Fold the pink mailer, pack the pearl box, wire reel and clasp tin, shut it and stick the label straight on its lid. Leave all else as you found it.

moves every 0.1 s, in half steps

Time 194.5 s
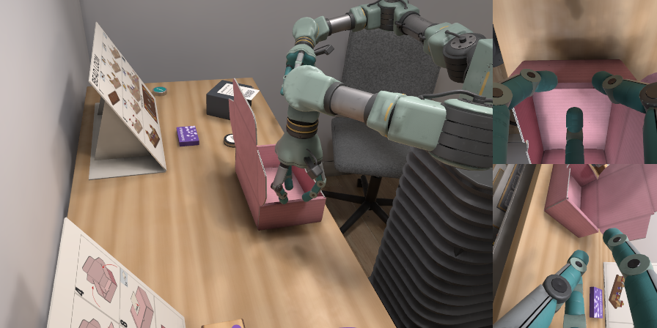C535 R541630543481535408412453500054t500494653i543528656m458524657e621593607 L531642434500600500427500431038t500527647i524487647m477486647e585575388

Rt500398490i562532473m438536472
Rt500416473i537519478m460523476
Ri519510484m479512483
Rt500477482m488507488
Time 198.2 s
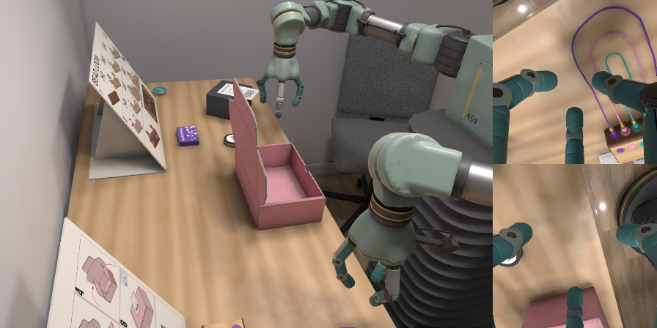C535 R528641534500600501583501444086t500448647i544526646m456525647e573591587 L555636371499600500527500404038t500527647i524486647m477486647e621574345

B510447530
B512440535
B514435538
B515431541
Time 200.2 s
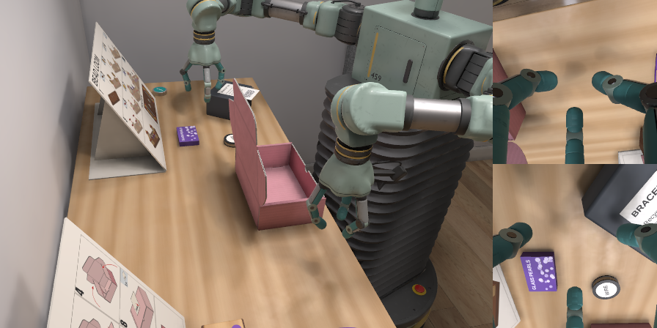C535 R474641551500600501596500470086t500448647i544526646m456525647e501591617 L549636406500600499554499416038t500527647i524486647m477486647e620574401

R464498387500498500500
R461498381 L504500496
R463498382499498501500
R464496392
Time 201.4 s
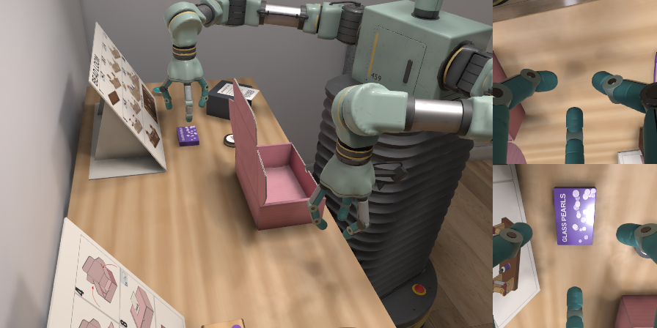C535 R465641523500600500596500471086t500448647i544526646m456525647e493590588 L549636405500600499554500416038t500527647i524486647m477486647e620574401

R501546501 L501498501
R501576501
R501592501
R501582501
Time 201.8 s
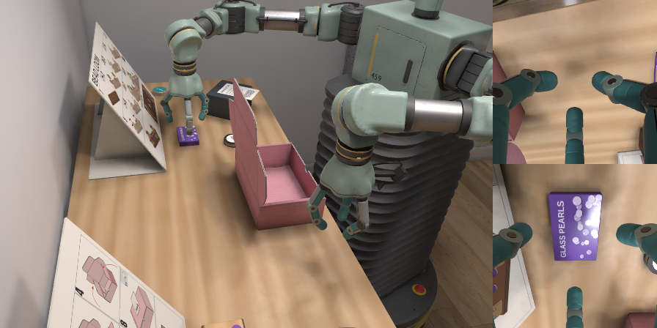C535 R464654523501600500596499472086t500448647i544526646m456525647e493596588 L549636405500600499554500416038t500527647i524486647m477486647e620574401

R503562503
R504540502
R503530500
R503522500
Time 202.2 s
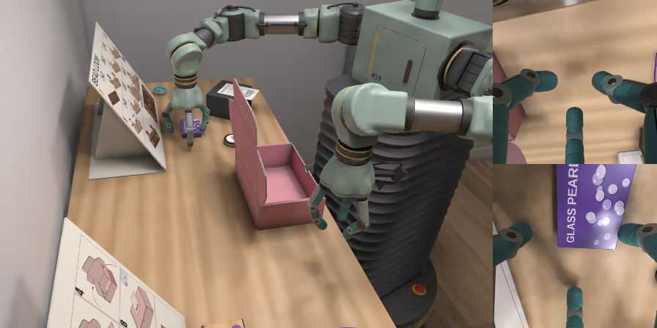C535 R465662523501600500596499472087t500448647i544526646m456525647e493602588 L549636406500600499554500416038t500527647i524486647m477486647e620574401

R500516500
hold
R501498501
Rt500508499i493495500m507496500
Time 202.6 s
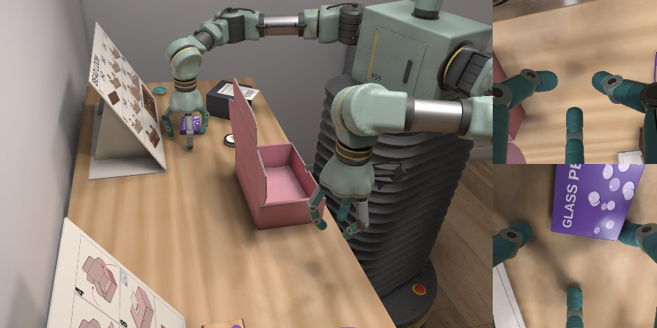C535 R465663523500600500596500472086t500448647i544526646m456525647e493603588 L549636405500600499554500416038t500527647i524486647m477486647e620574401

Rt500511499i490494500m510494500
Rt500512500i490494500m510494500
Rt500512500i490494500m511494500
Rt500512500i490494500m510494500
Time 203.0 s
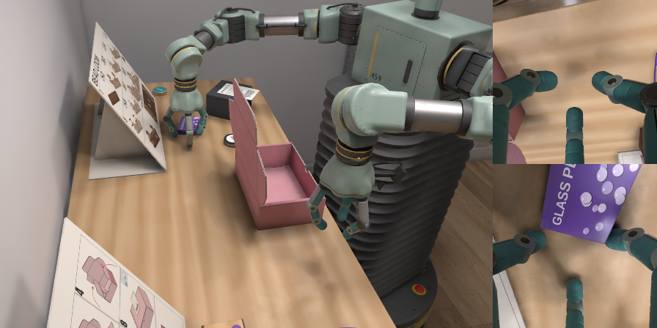C535 R465663523500600500596500472061t500462647i534520647m467519647e493603588 L549636405500600499554500416038t500527647i524486647m477486647e620574401

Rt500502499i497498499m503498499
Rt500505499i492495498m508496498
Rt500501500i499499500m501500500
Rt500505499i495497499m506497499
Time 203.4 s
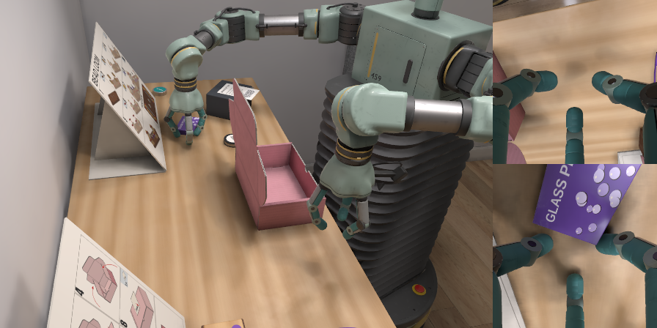C535 R465663523500600500596500472045t500469646i527515646m474515646e493603588 L549636405500600499554500416038t500527647i524486647m477486647e620574401

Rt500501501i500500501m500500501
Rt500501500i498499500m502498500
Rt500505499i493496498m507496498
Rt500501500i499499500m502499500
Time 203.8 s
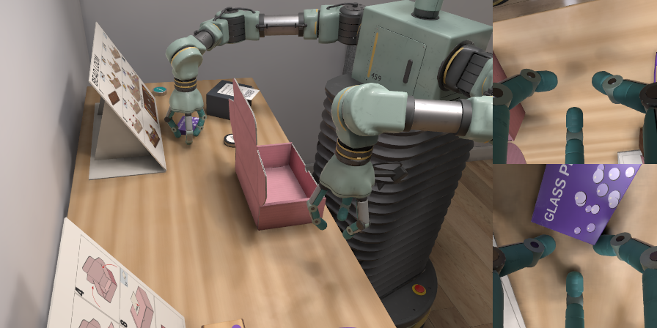C535 R465663523500600500596500472036t500472645i523513645m479512645e493603588 L549636405500600499554500416038t500527647i524486647m477486647e620574401

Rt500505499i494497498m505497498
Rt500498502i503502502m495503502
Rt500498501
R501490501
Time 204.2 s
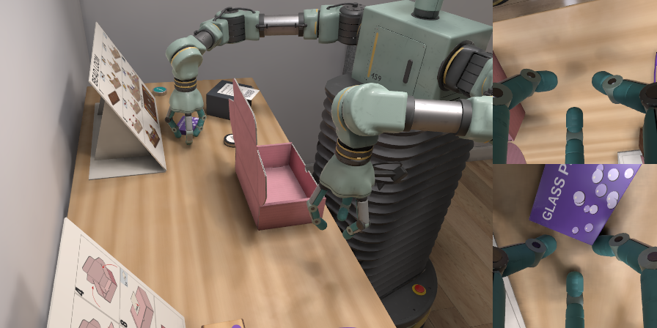C535 R465663523500600500596500472040t500471647i524514646m476514647e493603588 L549636405500600499554500416038t500527647i524486647m477486647e620574401

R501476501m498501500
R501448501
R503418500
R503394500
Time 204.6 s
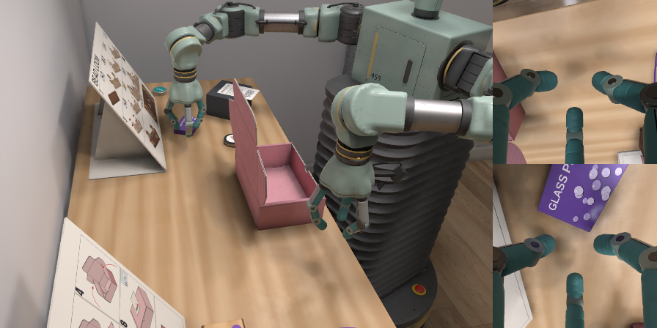C535 R464654523500600500596500471042t500471647i525514647m475514646e493599588 L549636405500600499554500416038t500527647i524486647m477486647e620574401

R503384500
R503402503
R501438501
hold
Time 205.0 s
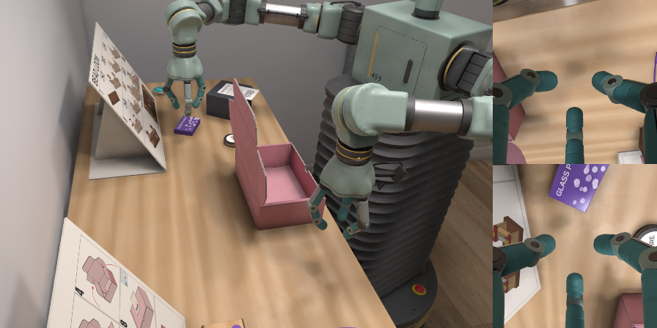C535 R465640523500600500596500471042t500471647i525514647m475514646e493589588 L549636405500600499554500416038t500527647i524486647m477486647e620574401

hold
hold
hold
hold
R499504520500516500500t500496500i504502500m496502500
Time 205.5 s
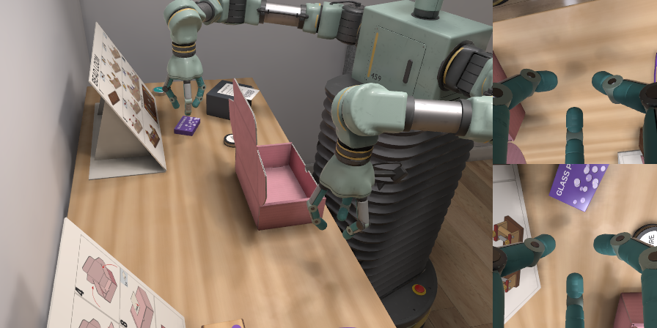C535 R465639523500600500596500471042t500471647i525514647m475515646e493589588 L549636405500600499554500416038t500527647i524486647m477486647e620574401

R495512539500532500500t500488500i511507500m489506500
R492518556500544500500t500480500i518510500m482510500
R492520562500548500500t500483500i516509500m484509500
R492520562500548500500m490506500
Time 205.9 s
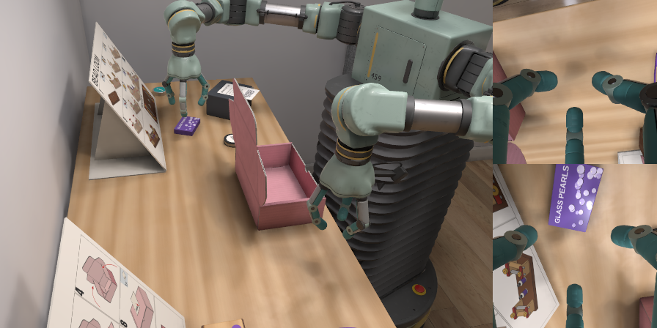C535 R463643532500600500586500449080t500451647i541524647m458524647e494591594 L549636406500600499554500416038t500527647i524486647m477486647e620574401

R493518555500546500500t500496500
R497512538500532500500
R499504520
hold
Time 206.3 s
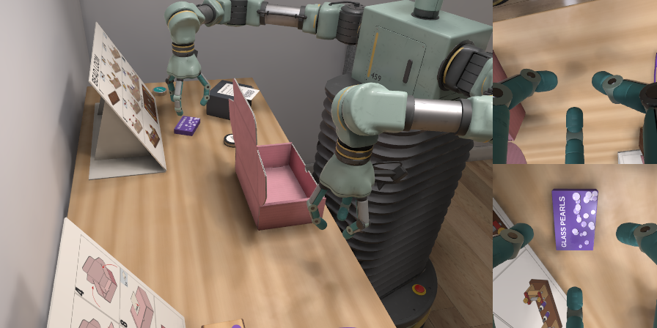C535 R462645538500600500575499434085t500449647i544525647m456525647e495594600 L549636406500600499554500416038t500527647i524486647m477486647e620574401

hold
hold
R501522499
R501546499
R501570499
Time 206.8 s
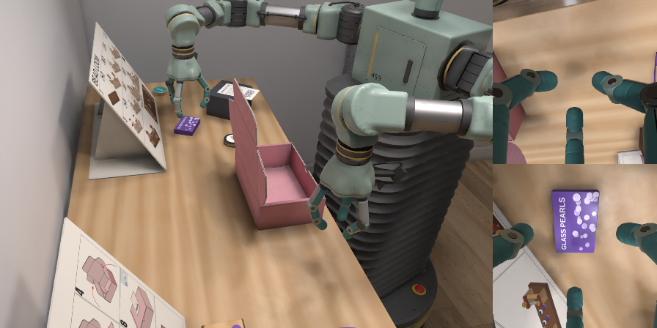C535 R462648538500600500576500434086t500449647i544525647m456525647e495596600 L549636405500600499554500416038t500527647i524486647m477486647e620574401

R500570500
R503558500
R503542500
R503532500
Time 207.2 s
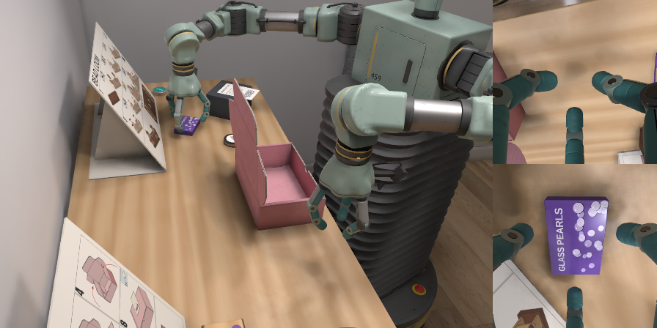C535 R462658538501600500575499434086t500449647i544525647m456525647e495602600 L549636406500600499554500416038t500527647i524486647m477486647e620574401

R503528500
R501518501
hold
hold
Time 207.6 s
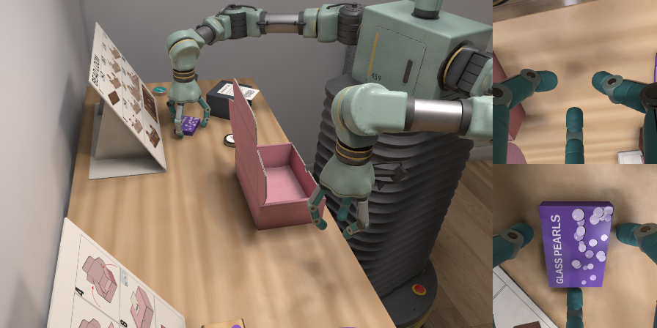C535 R462663538501600500576499434086t500449647i544525647m456525647e495604600 L549636406500600499554500416038t500527647i524486647m477486647e620574401

Rt500504500i496498500m504498500
Rt500512500i490494500m510494500
Rt500512500i490494500m510494500
Rt500512500i490494500m510494500
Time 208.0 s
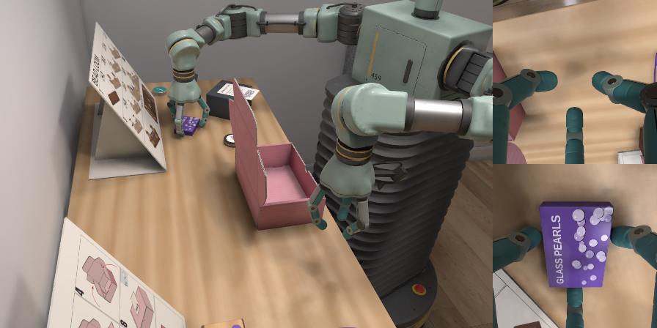C535 R462663538501600500576499434068t500459647i537521647m463521647e495604600 L549636405500600499554500416038t500527647i524486647m477486647e620574401

Rt500512500i489494500m511494500
Rt500502499i497498499m503499499
Rt500505498i491495498m507496498
Rt500509496i486492495m513492495
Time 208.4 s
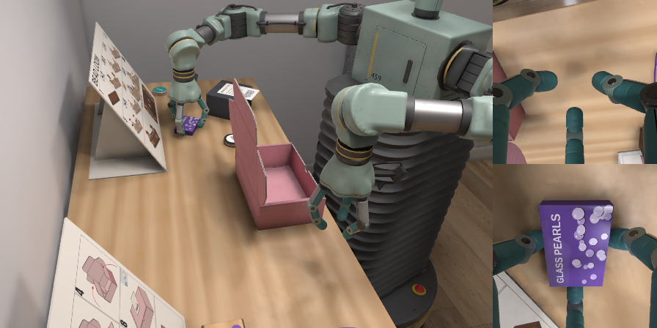C535 R462663538501600500576499434062t500462647i535520647m466519647e495604600 L549636405500600499554500416038t500527647i524486647m477486647e620574401

Rt500512497i485491496m514492496
Rt500511497i485491496
R503494500i486491496
R503482500
R503464500
R501432501
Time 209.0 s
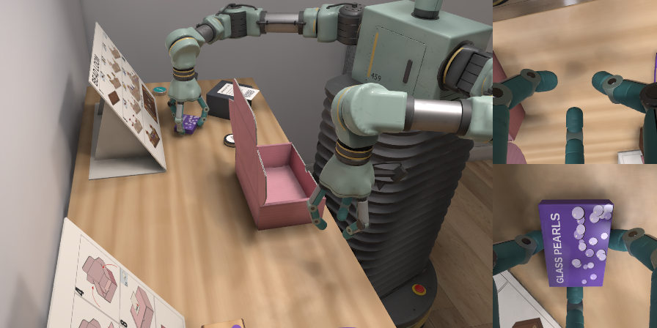C535 R462661538500600500576499434060t500463646i534520646m468519646e495603600 L549636406500600499554500416038t500527647i524486647m477486647e620574401

R501406501
R501386501
R503386500
R503418500
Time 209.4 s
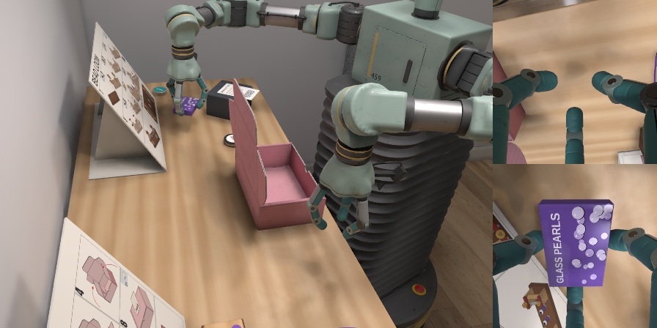C535 R462645538500600499575499434060t500463646i534520646m468519646e495594600 L549636406500600499554500416038t500527647i524486647m477486647e620574401

hold
hold
hold
hold
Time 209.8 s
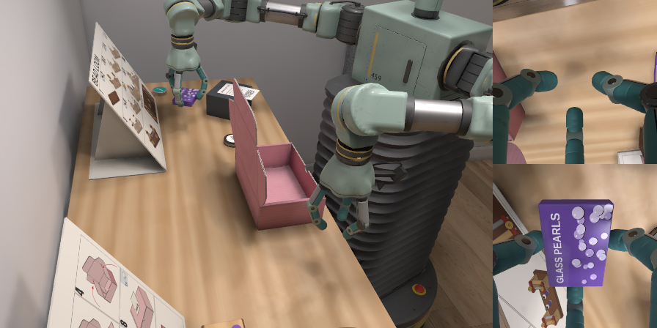C535 R462640538500600500576499434060t500463646i534520646m468519646e495591600 L549636405500600499554500416038t500527647i524486647m477486647e620574401

Ri487490496m512493496
R524496491501498501500
R562496470501492501500
R600496452500488500500
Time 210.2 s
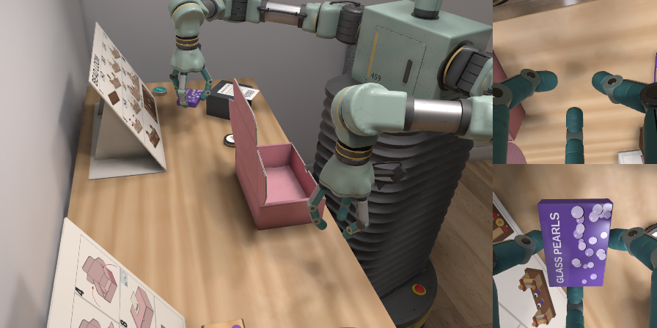C535 R467640535500600500577500436060t500462646i534519646m468519646e495591600 L549636406500600499554500416038t500527647i524486647m477486647e620574401

R617496442500484500500
R622496440500484500500
R622496440500484500500
R622498440499484499500
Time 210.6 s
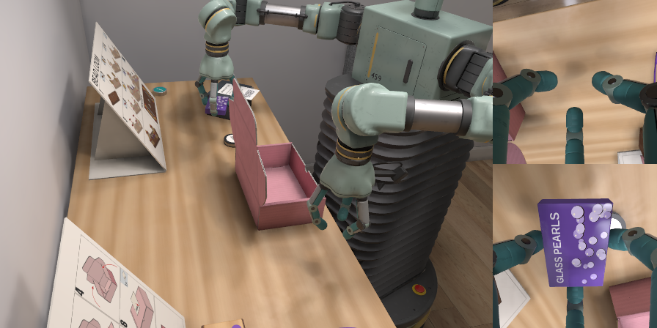C535 R488639525499600500583501444060t500462646i534519646m468519646e494592595 L549636405500600499554500416038t500527647i524486647m477486647e620574401

R622498440499484499500
R622498440499482499500
R621496443500482500500
R621496443501482499500m511493497e494516405
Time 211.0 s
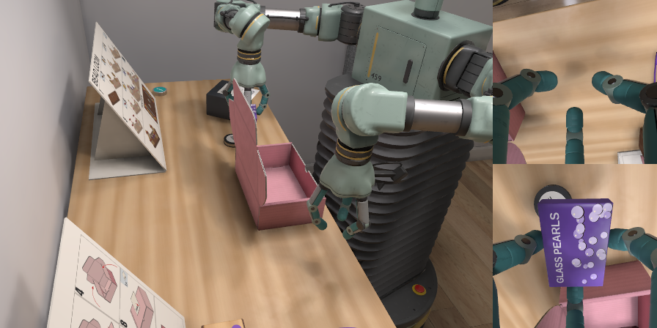C535 R508639515499600500588501453060t500462646i534519646m468519646e492594584 L549636405500600499554500416038t500527647i524486647m477486647e620574401

R620496442501484499500
R601498429499484499500
R565496411499484499500
R526496392499484499500
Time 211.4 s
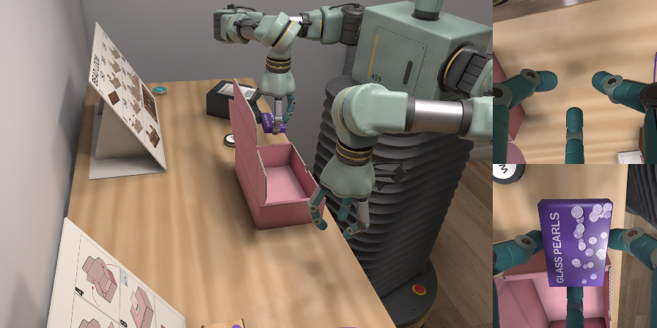C535 R524639502500600500592500461060t500462646i534519646m468519646e493596565 L549636405500600499554500416038t500527647i524486647m477486647e620574401

R500496378500484500500
R487498373500484500500
R485498370499482501500
R488512395497486500500
